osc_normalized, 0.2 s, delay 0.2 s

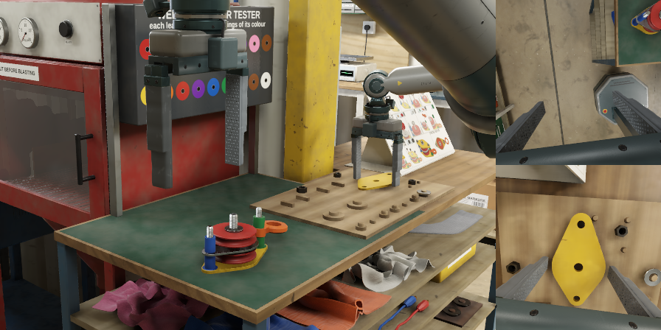R 585 -541 27, -4 -3 -100, -99 16 4, 113. L 408 417 283, 0 0 -100, 0 -100 0, 128. Base. Camera -68 985 474, 56 -79 -25, -81 -58 2

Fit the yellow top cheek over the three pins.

[0.000, 0.000, 0.000, 0.000, 0.000, 0.000, -0.41, 0.000, 0.000, 0.000, 0.000, 0.000, 0.000, -1.00, 0.000, 0.000, 0.000]
